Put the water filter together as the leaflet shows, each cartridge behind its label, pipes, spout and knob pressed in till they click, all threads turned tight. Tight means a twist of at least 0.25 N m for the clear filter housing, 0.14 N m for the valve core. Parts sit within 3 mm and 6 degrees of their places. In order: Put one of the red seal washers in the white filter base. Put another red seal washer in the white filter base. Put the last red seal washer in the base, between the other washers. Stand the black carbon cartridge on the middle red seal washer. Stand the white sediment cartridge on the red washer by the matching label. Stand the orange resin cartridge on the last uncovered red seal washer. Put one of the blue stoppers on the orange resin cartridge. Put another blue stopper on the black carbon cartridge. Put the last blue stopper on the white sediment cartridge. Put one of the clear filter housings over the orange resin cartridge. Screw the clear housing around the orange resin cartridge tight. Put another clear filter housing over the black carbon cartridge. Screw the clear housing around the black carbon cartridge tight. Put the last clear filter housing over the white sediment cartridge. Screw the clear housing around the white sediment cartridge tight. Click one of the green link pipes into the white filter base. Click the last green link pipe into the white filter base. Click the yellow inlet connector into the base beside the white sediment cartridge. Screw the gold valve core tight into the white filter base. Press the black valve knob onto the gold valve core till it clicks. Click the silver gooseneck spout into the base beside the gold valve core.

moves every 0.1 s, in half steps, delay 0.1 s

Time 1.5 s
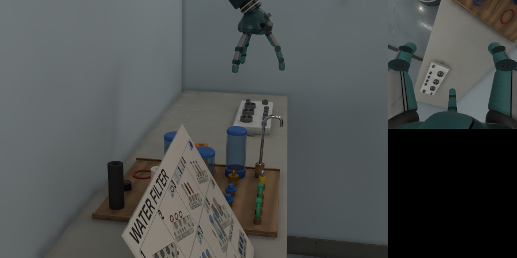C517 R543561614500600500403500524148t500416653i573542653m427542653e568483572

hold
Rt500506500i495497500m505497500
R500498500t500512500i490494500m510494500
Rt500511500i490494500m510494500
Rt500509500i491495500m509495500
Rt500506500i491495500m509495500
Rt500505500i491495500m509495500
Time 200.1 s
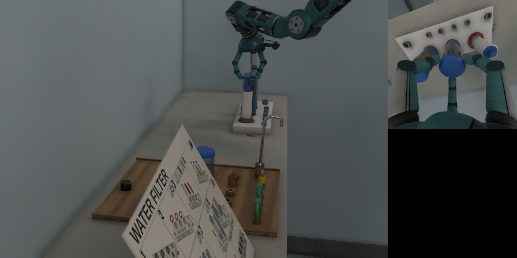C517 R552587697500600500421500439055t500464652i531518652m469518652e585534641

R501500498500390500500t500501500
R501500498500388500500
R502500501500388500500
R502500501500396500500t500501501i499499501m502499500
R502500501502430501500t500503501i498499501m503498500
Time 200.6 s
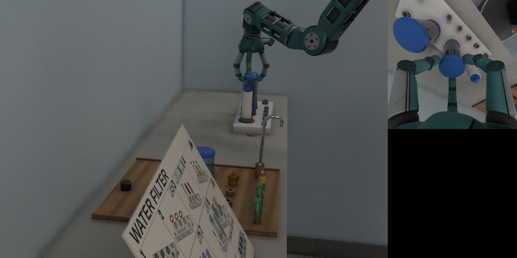C517 R552588697501600500509499400055t500464652i531518652m469518652e596545633

R500500500502470501500t500499500i499500500m501500500
R500502500500510500500t500503499i494497498m506497498
R500502500500544500500t500507497i489494496m511494496
R500500500500576500500t500510497i487492495m514492495
R500500500500600500500
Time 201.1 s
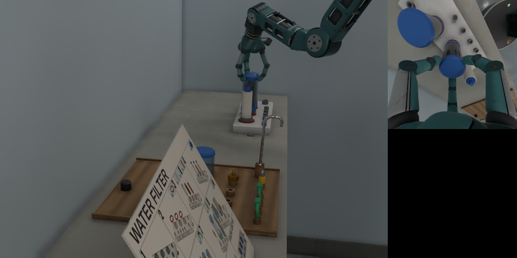C517 R552588697500600500509500400051t500466651i529517652m471517652e598546632

R500500500500610500500i488493496
R500500500500612500500
R498498499498612499500
R500498500498604499500t500506498i491495497m510494497
R500498500501570498500t500502499i497498499m503498499
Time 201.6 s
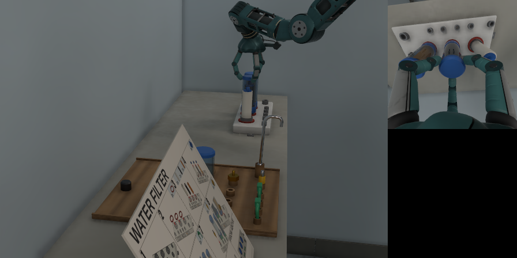C517 R552588697500600500421500439050t500466651i529517652m471517652e587537639

R500498500501530498500t500499500i501500500m499500500
R500498500500490500500t500499500m499501500
R500498500499458502500t500499500i501501500m499501500
R500500500499424502500t500499500
R500502500500400500500
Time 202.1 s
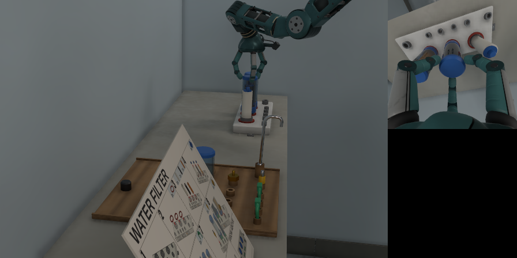C517 R552588697500600500420500439055t500464651i531518652m469518652e585534641

R500500500500390500500
R501500498500388500500
R501500498502388501500
R502500501502396501500t500501501i499499501m501499501
R502500501502430501500t500501500i498499500m502499500
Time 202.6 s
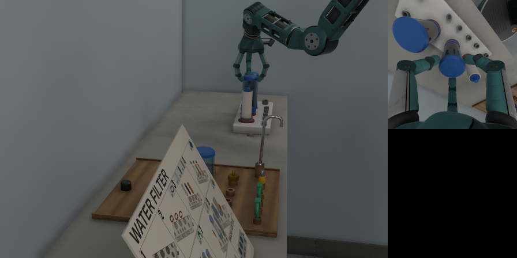C517 R552588697500600500509500400056t500464652i531518652m469518652e596545633

R502500501500470500500t500505499i492496498m508496498
R500502500500510500500t500509498i487493496m513492496
R500502500500544500500t500510497i487492495m513492495
R500500500500576500500i488493496
R500500500500600500500
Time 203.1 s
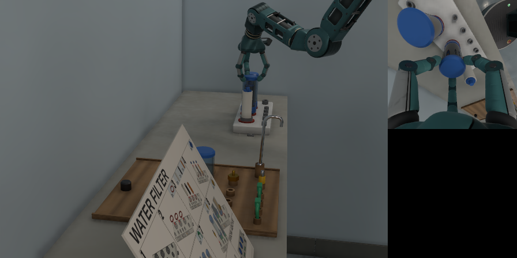C517 R552588697500600500510500400050t500466652i529517652m471517652e598546632

R500500500500610500500
R500500500498612499500
R498500499498612499500
R500500500501604498500
R500498500501566498500
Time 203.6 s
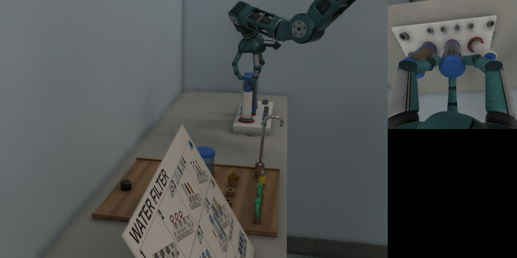C517 R552588697500600500421500439050t500466651i529516652m471517652e587536639

hold
hold
hold
R500498500500506500500t500504499i494497498m506496498
Rt500499500i499500500m501500500
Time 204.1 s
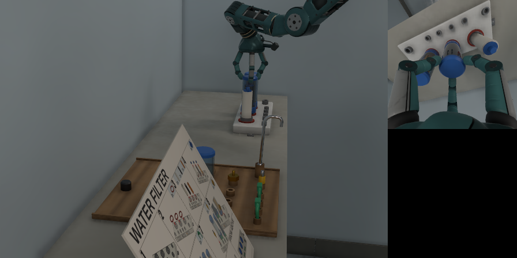C517 R552588697500600500411500455050t500466651i529517652m471517652e583532643

R500500500500486500500i501500500m499500500
R500500500500456500500t500499500i501501500m499501500
R500500500499424502500t500499500
R500500500499402502500
R503500500500392500500
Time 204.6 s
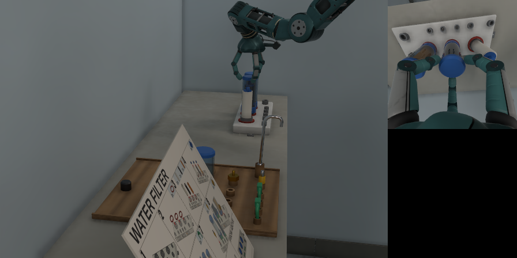C517 R552588697500600499433499425055t500464652i531518652m469518652e586536639

R503500500502388501500
R503500500502388501500
R500500500502396501500t500501501i499499501m501499501
R500500500501430498500t500503501i501500501m502499501
R502502501501470498500
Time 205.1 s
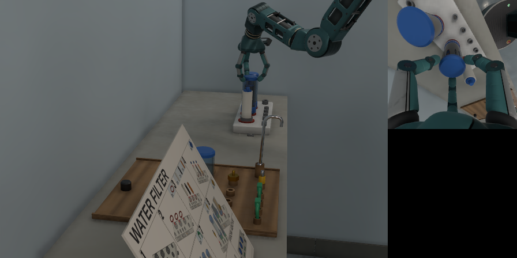C517 R552588697500600500524500403055t500464652i531518652m469518652e598546632

R500502500500510500500t500502499i495497498m504497498
R500502500499542502500t500506497i489494496m510494496
R500502500500576500500t500509497i486492495m514492495
R500500500500600500500
R500500500500610500500
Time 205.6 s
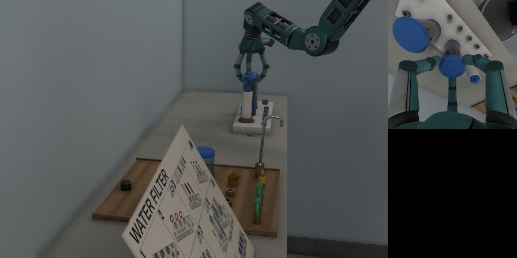C517 R552588697500600500491500400050t500466652i529517652m471517652e596545632

R500500500500612500500
R500498500498612499500
R500498500500604497500t500506498i491495497m509494497
R500498500501572498500t500502499i497498499m503498499
R500498500500532500500t500499500i501500500m499500500
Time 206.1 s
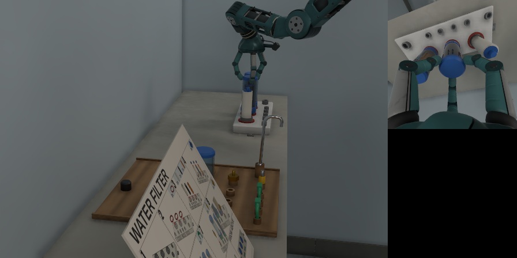C517 R552588697501600500413500451051t500466652i529517652m471517652e585534641

R502498501500490500500t500499500m499501500
R500498500500456500500t500498500i501501500m499501500
R500500500499424502500m499501500
R501502498499400502500
R501500498500390500500
